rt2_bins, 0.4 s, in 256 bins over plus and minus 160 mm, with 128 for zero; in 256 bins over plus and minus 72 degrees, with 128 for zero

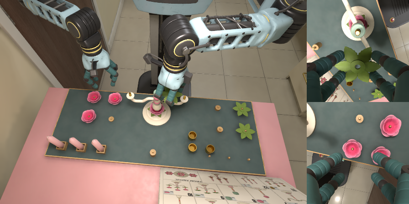R 409 -224 150, 13 4 -99, 25 -97 0, 44, tips 19 -30 131, 19 30 131, -19 30 131, -19 -30 131. L 478 19 207, 0 1 -100, -89 45 0, 38, tips 19 27 131, 19 -27 131, -19 -28 131, -19 27 131. Base. Camera 783 -6 696, -48 -5 -87, -9 100 -1

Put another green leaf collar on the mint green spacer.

0 128 67 113 126 137 134 154 128 128 128 128 128 128 128 128 128 128 128 128 128 127 129 128 129 128 202 128 128 128 128 128 128 128 128 128 128 128 128 128 128 128
